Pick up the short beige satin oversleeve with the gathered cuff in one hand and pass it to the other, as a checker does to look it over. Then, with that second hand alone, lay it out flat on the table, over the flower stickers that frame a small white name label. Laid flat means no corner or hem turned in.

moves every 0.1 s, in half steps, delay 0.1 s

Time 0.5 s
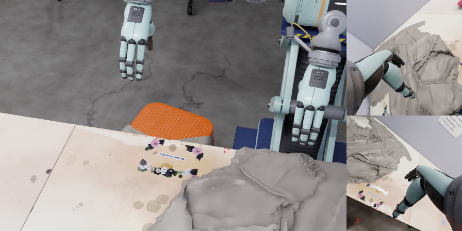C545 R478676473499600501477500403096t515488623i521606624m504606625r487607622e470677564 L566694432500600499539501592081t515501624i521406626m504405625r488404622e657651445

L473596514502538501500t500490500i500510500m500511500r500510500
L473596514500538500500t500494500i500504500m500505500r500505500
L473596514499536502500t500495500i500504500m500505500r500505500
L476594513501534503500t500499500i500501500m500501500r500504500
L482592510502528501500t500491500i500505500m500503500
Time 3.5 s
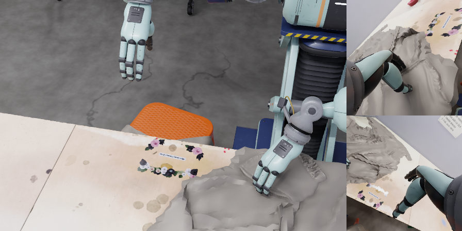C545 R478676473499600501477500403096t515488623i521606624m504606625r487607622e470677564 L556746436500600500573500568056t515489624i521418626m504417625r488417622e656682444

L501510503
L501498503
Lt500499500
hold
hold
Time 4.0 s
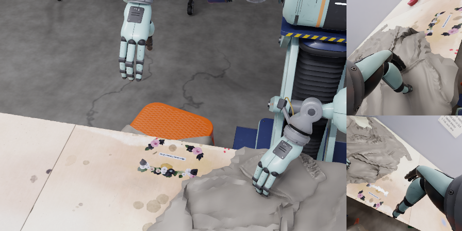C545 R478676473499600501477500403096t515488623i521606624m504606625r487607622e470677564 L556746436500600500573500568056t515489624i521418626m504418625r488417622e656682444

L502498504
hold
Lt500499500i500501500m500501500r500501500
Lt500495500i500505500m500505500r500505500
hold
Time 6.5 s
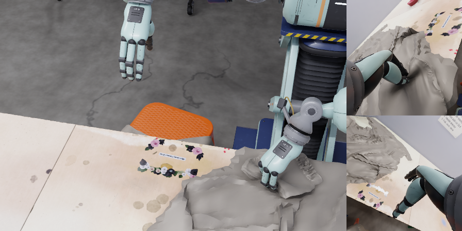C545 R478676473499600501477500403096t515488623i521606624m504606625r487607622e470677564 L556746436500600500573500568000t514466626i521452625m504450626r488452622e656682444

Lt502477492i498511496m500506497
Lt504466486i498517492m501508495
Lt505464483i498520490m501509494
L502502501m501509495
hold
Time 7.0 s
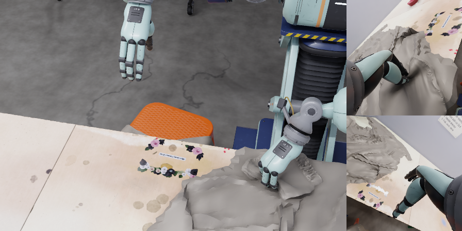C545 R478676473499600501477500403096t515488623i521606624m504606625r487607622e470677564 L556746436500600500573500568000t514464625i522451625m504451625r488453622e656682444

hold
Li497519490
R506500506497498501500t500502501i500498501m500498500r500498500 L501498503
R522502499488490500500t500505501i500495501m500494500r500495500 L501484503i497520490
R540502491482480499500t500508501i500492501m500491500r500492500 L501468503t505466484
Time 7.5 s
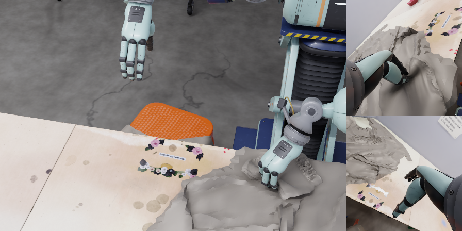C545 R480676473499600497480497402096t515491624i521603625m504604625r488604622e470680563 L556745436500600500573500568000t514463625i521450625m504451625r488453622e656682444

R549502488478476498500t500510501i500491500m500490500r500490500 L499452502
R552502487475476499500t500510500i500490500m500490500r500490500 L499442502
R553502485473474498500t500510500i500490500m500490500r500490500 L498438499502502501500
R553502485473474498500t500510500i500490500m500490500r500490500 L493440496505502503500
R553504485475474499500t500505500i500495500m500495500r500495500 L489440491511504509500
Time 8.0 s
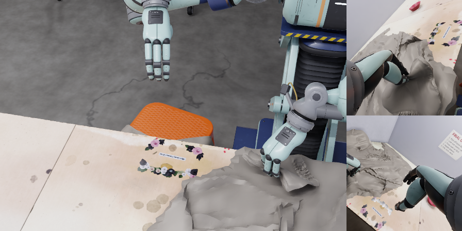C545 R492677467503597477501477403068t515505624i521588625m504589625r488589622e473692560 L556732435499600501574500567000t514463625i521450625m504451625r488453622e657675443

R550504486475474499500t500504500i500497500m500496500r500496500 L487442487518508513500
R551504484473474498500i500498500m500499500 L486440485519508516500
R553502485473474498500t500509500i500494500m500497500 L485440486519508516500
R553502485473474498500t500499500i500499500m500499500 L485442486518508513500
R550504486473474498500t500499500i500501500 L483444485518508513500
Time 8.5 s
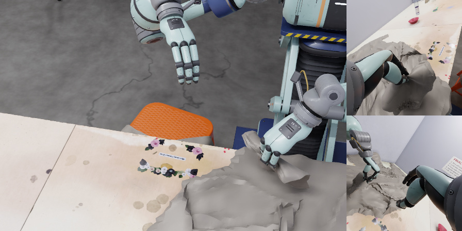C545 R507678461512589456523454414053t515514625i521581625m504583625r488584622e478707556 L551716432487598518579499562000t514463625i521450625m504451625r488453622e660670443

R551504484473474498500 L482444487519506516500
R550504483475476499500 L484446488517506515500
R550504483475476499500 L487450487516506512500
R550504483474474496500 L489456491514506511500
R549504485474474496500 L490462494513506510500
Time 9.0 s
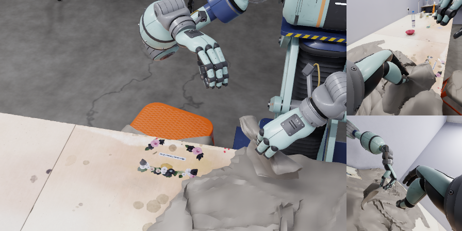C545 R523679455528574439542434438057t515511625i521583625m504583625r488584622e487722551 L546700428477591535583500556000t514463625i521450625m504451625r488453622e658670443

R546504486476478497500 L491468495509504508500
R538502488481482500500 L493476496506502506500
R527500493487486499500 L496482500504502505500
R513500498 L499488502
L501496503502500501500
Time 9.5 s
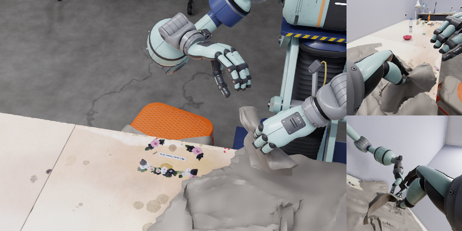C545 R532680451539564434549425456057t515511625i521583625m504583625r488584622e493728546 L544694427473587542584501553000t514463625i521451625m504451625r488453622e656670443

R501498503497500501500
hold
R500498504500500500500
hold
R501500503i500499500m500499500r500499500
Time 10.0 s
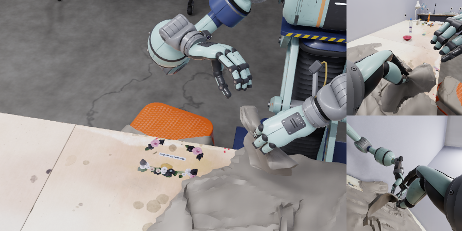C545 R532680451539564434550425457057t515511625i521583625m504583625r488584622e494728546 L544695426473587542584500554000t514463625i521451625m504451625r488453622e656670443

R505514496t500504500i500496500m500495500r500495500
R509532485i500495500
R513540478t500504500i500495500m500495500r500495500
R517538475t500504500i500495500m500495500r500495500
R517530475t500504500i500495500m500495500r500495500
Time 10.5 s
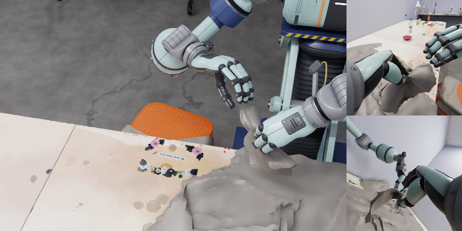C545 R535688446539564434550425457045t515516625i521576625m504576625r488577622e498732545 L544695426473587542584500554000t514463625i521451625m504451625r488453622e656670443

R515522479t500504500i500495500m500495500r500495500
R509512489500500500500t500504500i500495500m500495500r500495500
Rt500505500i500495500m500495500r500495500
R501498503t500505500i500495500m500495500r500495500
Rt500505500i500495500m500495500r500495500
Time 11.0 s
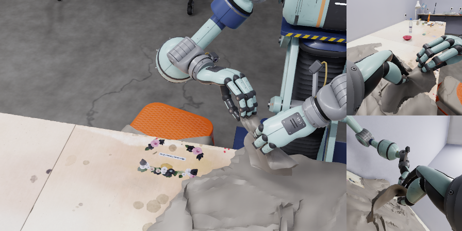C545 R537691443539564434550425457032t515522625i521569625m504569625r488570622e499733544 L544695426473587542584500554000t514463625i521451625m504451625r488453622e656670443

Rt500505500i500495500m500495500r500495500
Rt500505500i500494500m500495500r500495500
Rt500506500i500494500m500495500r500495500
Rt499506500i500494500m500495500r500495500
Rt499505500i500494500m500495500r500495500
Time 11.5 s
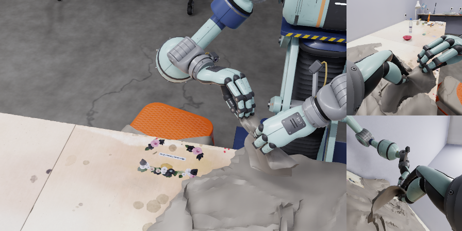C545 R537691443539564434550425457014t515531625i521559626m504560626r488561622e499733544 L544695426473587542584500554000t514463625i521451625m504451625r488453622e656670443

Rt500506500i500494500m500495500r500495500
Rt500506500i500494500m500494500r500495500
Rt500506500i500493500m500494500r500494500
Rt500506500i500493499m500494500r500494500
Rt500506499m500494499r500494500
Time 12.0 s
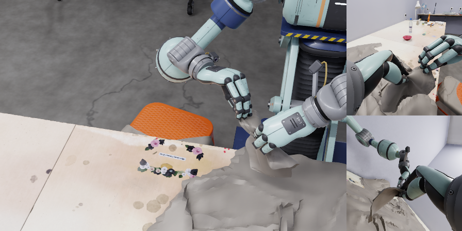C545 R537691443539564434550425456000t515538625i521551626m504551626r488552622e499733544 L544695426473587542584500554000t514463625i521450625m504451625r488453622e656670443

Rt500508499m500495499r500495500
Rm500498499
Rt502518493i499490496m500495497
Rt503529486i498482492m501491495
Rt504534482i497479490m501490494
Rt504534483
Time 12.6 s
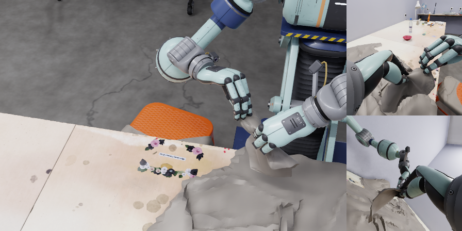C545 R537691443539564434550425456000t515540625i521551626m504548625r488547622e499733544 L544695426473587542584500554000t514463625i521450625m504451625r488453622e656670443

hold
Rm502492496
R500498504
R499498506
hold
hold
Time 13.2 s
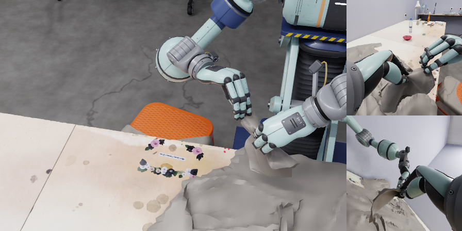C545 R536691443539564434550425456000t515541625i522551626m502547624r488547622e499733544 L544695426473587542584500554000t514463625i521450625m504451625r488453622e656670443

R501498503
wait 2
Lt505468485i498519491m501508495r500499500
Lt503482492i499506497m500498498r499492501
Lt501506499i500486501m500483500r499481502
Lt501520500i500476500m501480501r499473501
Lt501523501i500476499m501484500r501482499
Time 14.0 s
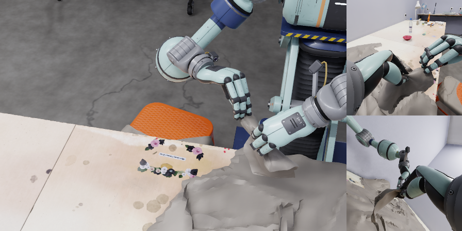C545 R536691443539564434550425457000t515541625i522551626m502547624r488547622e499733544 L544695426473587542584500554006t515463623i521443626m503440625r487439624e656670443

Lt500514500i500486499m500488500r501491498
Lt500504500i500496500m500494500r501497498
hold
Lr500499500
hold
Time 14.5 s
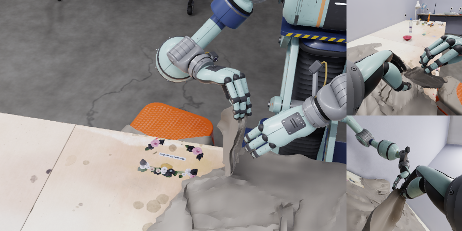C545 R536691443539564434550425456000t515541625i522551626m502547624r488547622e499733544 L544695426473587542584500554042t515482624i521425625m504425625r488425621e656670443

hold
hold
L503494502
L505480499
R493498503 L508468495
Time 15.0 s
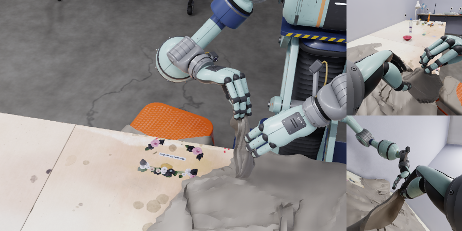C545 R536691443539564434550425456000t515541625i522551626m502547624r488547622e499733544 L545693426473587542584500554042t515482625i521425626m504425625r488424622e656670443

R472502500 L509460493
R448506494502500501500 L510458495499500497500
R431510491503502502500 L511456502492498493500
R422512490 L511454509487496490500
R418514493502500501500 L515456514484494488500
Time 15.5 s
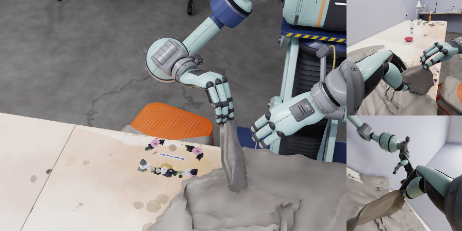C545 R522693441538565435550426455000t515541625i522551626m502547624r488547622e496731545 L547682425476590537584499555042t515482625i521425626m504425625r488424622e656661443

R419518496503500502500 L515456518482492487500
R423526500502502504500 L511460516481492489500
R429536506502502504500 L510466515485494491500
R437548516505502503500 L508472514489496491500
R442554523505502503500 L507480511492498493500
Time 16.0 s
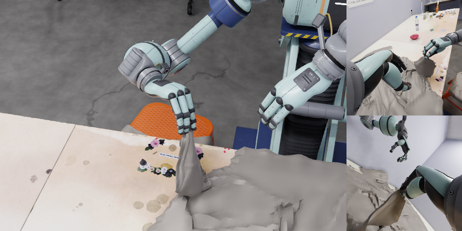C545 R501702441536568436552429453000t515541625i522551626m502547624r488547622e494729547 L551673427484596522580500560042t515482625i521425626m504425625r488424622e657649445

R445558525504502505500
R447558526504502505500 L502496504498500499500
R449558527507502504500
R450556528507502504500
R453552532508502507500
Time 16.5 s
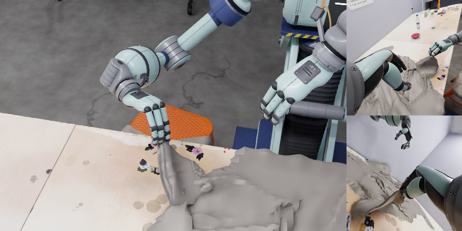C545 R486718448532572439553433449000t515541625i522551626m502547624r488547622e495730553 L551671428485597521580500561042t515482625i521425626m504425625r488424622e657648446

R454554533509502508500
R453554532509502508500
R454552533509502508500
R455548532508502507500
R458542531506502506500
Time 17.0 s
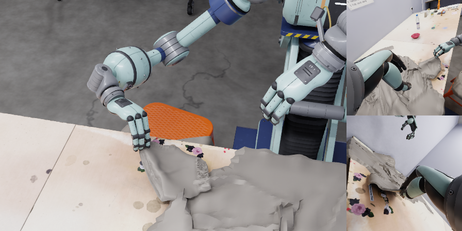C545 R473732456526579444557441443000t515541625i522551626m502547624r488547622e493728557 L551671428485597521580500560042t515482625i521425626m504425625r488424622e657648446

R464534529504502505500
R466528529
R466526526
R467522524
R472518523
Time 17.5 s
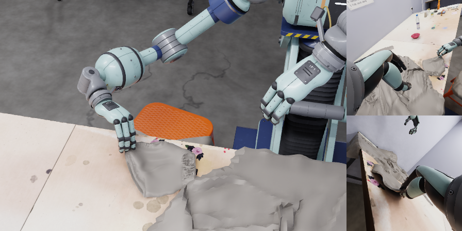C545 R463740462524580445557443442000t515541625i522551626m502547624r488547622e492727558 L551671428485597521580500560042t515482625i521425626m504425625r488424622e657648446

R480514518
R491506511
hold
hold
hold
hold
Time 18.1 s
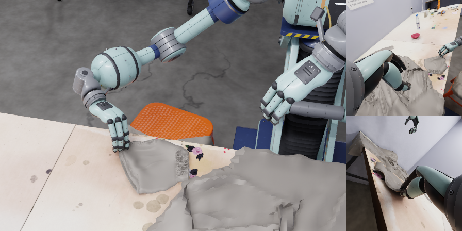C545 R459743465524580445558443442000t515541625i522551626m502547624r488547622e491726558 L551671428485597521580500560042t515482625i521425626m504425625r488424622e657648446

hold
hold
R503500502
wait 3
Rt504531485i497481491m502493496
Rt502517492i498492496m501501499r500504500
Rt501496498i499509500m501515501r498519502
Rt500483500i499517500m501520501r499521500
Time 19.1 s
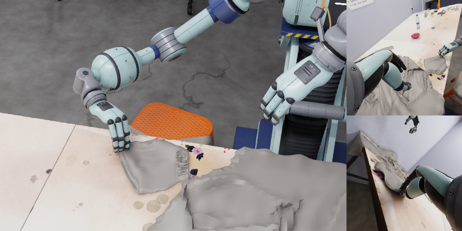C545 R460743465524580445558443441000t515542624i521552626m503549624r488550622e491726558 L551671428485597521580500560042t515482625i521425626m504425625r488424622e657648446

Rt501480501i500516500m501516500r501513499
Rt500486501i500512500m501511500r501508499
Rt500495500i500504499m501505500
R501498503
hold
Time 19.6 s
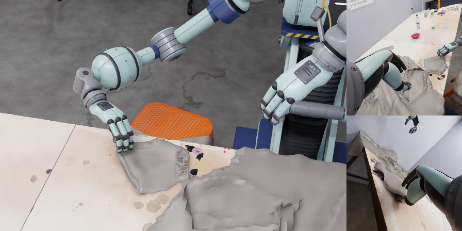C545 R459743465524580445558443441030t515525624i521570625m504570625r487571622e491726558 L551671428485597521580500560042t515482625i521425626m504425625r488424622e657648446

Rt500498500
Rt500498500
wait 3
R496498507t500498501i500500501
R479494515
R464488525501502498500
R456478530504504498500
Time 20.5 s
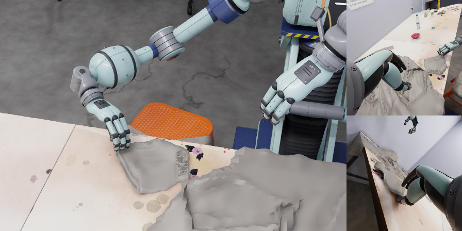C545 R456742467524580445557443441033t515522625i521570626m504570625r487571622e490725558 L551671428485597521580500560042t515482625i521425626m504425625r488424622e657648446

R460462532507508497500t500501499
R464438532514518497500
R473422533519524495500t500501500
R476418532519524495500
R478424529516522496500
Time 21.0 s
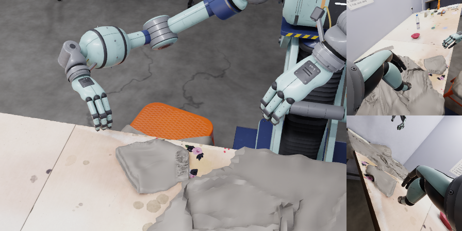C545 R446727475519586452546449427032t515523624i521570626m504570625r487571622e485718563 L551671428485597521580499560042t515482625i521425626m504425625r488424622e657648446

R481434524514520497500
R486446520512516496500
R491458515509512496500
R493470512505508499500
R498488508503504499500
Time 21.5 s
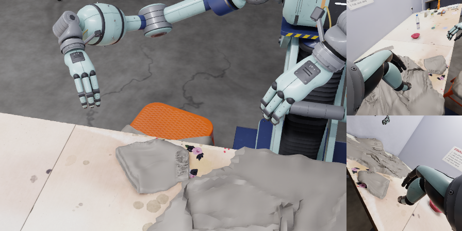C545 R442713480515590460532457416031t515523625i521570626m504570625r487571622e481710569 L551671428485597521580499560042t515482625i521425626m504425625r488424622e657648446

hold
hold
R503498502
hold
hold
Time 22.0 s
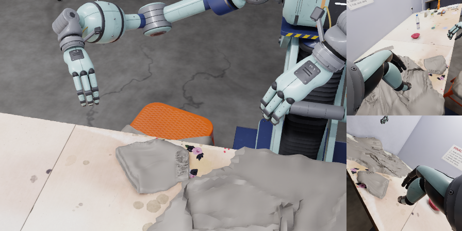C545 R441712481515591460531458415031t515523625i521570626m504570625r487571622e481709570 L551671428485597521580500560042t515482625i521425626m504425625r488424622e657648446

hold
hold
hold
hold
hold
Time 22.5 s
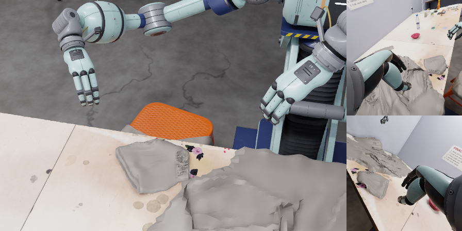C545 R441712481515591460531458415031t515523625i521570626m504570625r487571622e481709570 L551671428485597521580500560042t515482625i521425626m504425625r488424622e657648446

done
